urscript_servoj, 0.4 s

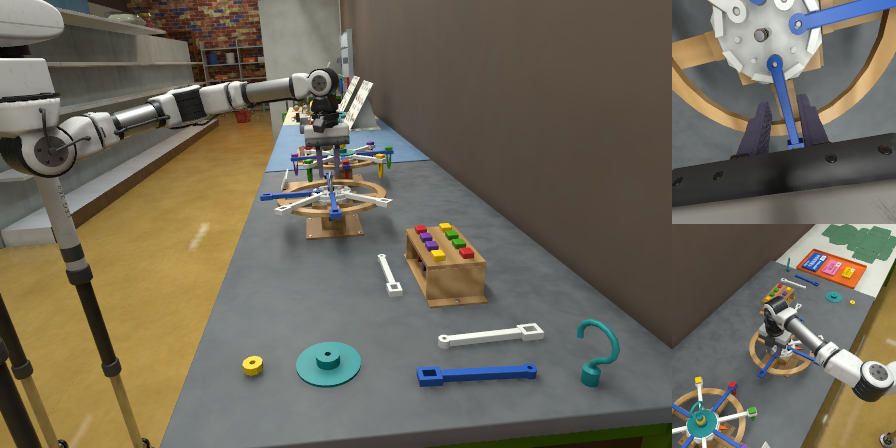R joints -59 98 87 71 84 95 71, 810 249 130, 0 1 -100, -99 -12 0, 30. Torso joints 607. Base. Camera 895 -827 402, -7 93 -36, 100 5 -6
servoj([-1.0339, 1.7031, 1.5208, 1.2382, 1.4678, 1.6640, 1.2426])
rq_move(186)
set_torso([0.607])
set_base([0.000, 0.000, 0.0000])

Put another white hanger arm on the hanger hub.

set_base([0.025, -0.029, 0.0347])
